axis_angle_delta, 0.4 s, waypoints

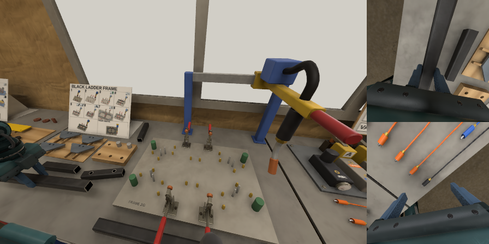R 192 -495 74, 1 0 -100, -50 -87 0, 110. L 268 569 64, -1 0 -100, 100 8 -1, 30. Base. Camera 117 18 465, 83 16 -54, 19 -98 0

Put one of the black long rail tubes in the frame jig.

right position: 0.0 -0.1 -0.1; rotation: 0.95 0.30 -0.11 0.1
left position: 4.1 -8.2 3.5; rotation: -0.23 -0.16 -0.96 1.3; gripper: 1.9
base: 0.0 0.0 0.0
